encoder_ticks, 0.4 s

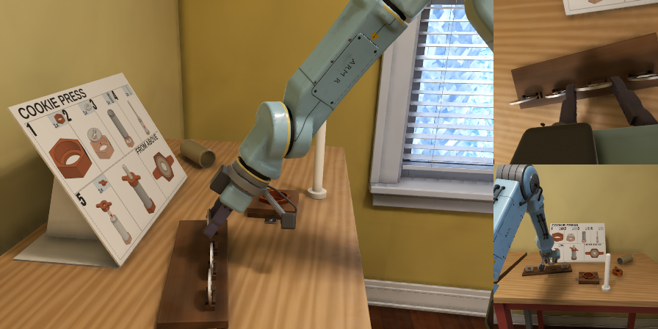R joints 19 34 14 111 49 7 -72, 636 -45 934, 55 13 -82, 19 -98 -2, 47. Torso joints 502. Base. Camera 472 556 1256, 17 -93 -33, -98 -18 0
2265,2433,2211,3312,2611,2126,1234,47,502,0,0,2048

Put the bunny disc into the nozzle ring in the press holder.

2019,2418,1939,3236,2437,2343,1455,38,503,0,0,2048
